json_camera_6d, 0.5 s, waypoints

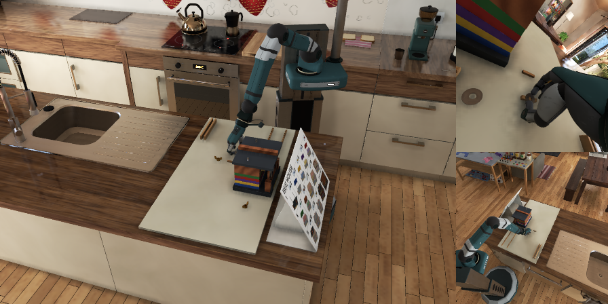R 35 6 2038, 0 82 58, -69 42 -59, 8, tips 18 30 107, 18 63 108, 7 43 68. Base. Camera 1227, -2 -81 -59
{"arm": {"position": [0.035, 0.006, 2.038], "rotation": [0.724, 0.397, -0.564, -0.690, 0.417, -0.592], "gripper": 0.008, "thumb": [0.018, 0.030, 0.107], "index": [0.018, 0.063, 0.108], "middle": [0.007, 0.043, 0.068]}, "base": [0.000, 0.000, 0.000]}

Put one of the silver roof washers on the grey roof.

{"arm": {"position": [0.035, -0.017, 2.015], "rotation": [0.727, 0.395, -0.562, -0.687, 0.418, -0.595], "gripper": 0.000, "thumb": [0.017, 0.032, 0.105], "index": [0.019, 0.058, 0.106], "middle": [0.007, 0.044, 0.064]}, "base": [0.000, 0.000, 0.000]}
